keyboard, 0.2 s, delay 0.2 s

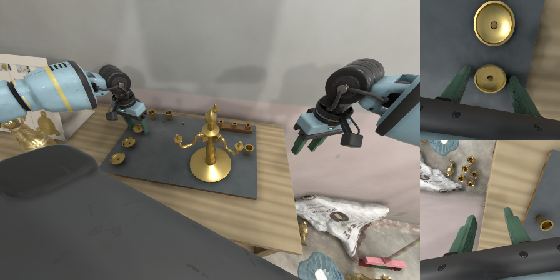R 274 369 281, 0 100 -1, -97 0 -23, 45. L -289 460 455, 0 100 0, -93 0 37, 62. Base. Head 26 50. Camera 496, 0 76 65, 100 0 0

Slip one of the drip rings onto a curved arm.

L> x27
